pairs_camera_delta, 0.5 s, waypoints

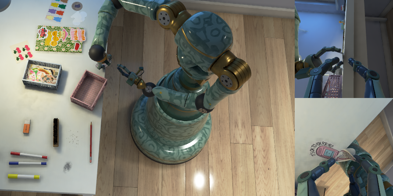R -182 -157 1860, 13 15 98, 66 -75 3, 28, tips 0 -19 92, 0 20 98. L -126 -137 1870, -79 -59 16, -11 39 91, 14, tips 0 12 97, 0 -12 97. Camera 1669, 11 -39 -91

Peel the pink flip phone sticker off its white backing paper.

R: position x=+1 y=+1 z=+5 rotation rx=+0.3 ry=+0.4 rz=-0.2 grip=-8 thumb thumb_x=+0 thumb_y=-4 thumb_z=+2 index index_x=+0 index_y=-15 index_z=-3 | L: position x=+0 y=+0 z=+0 grip=-1 thumb thumb_x=+0 thumb_y=+0 thumb_z=+0 index index_x=+0 index_y=+0 index_z=+0
